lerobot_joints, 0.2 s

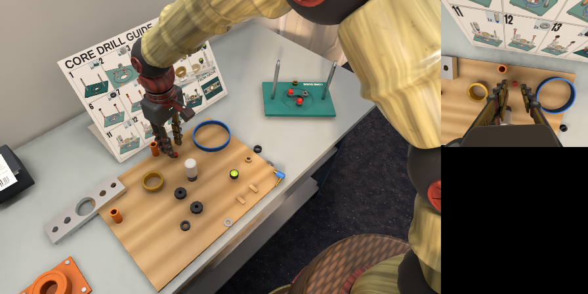R joints -4 23 21 89 -1 46 -6, 639 38 64, 0 -1 -100, 17 -98 1, 31. Torso joints 130. Camera 170 294 700, 46 -42 -78, -69 -72 -1
{"j1.pos": -3.7, "j2.pos": 23.5, "j3.pos": 20.6, "j4.pos": 89.1, "j5.pos": -0.5, "j6.pos": 46.5, "j7.pos": -5.9, "grip.pos": 23, "t1.pos": 129.8}

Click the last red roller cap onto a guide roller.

{"j1.pos": -3.5, "j2.pos": 23.4, "j3.pos": 20.6, "j4.pos": 89.1, "j5.pos": -0.5, "j6.pos": 46.5, "j7.pos": -6.1, "grip.pos": 23, "t1.pos": 129.8}
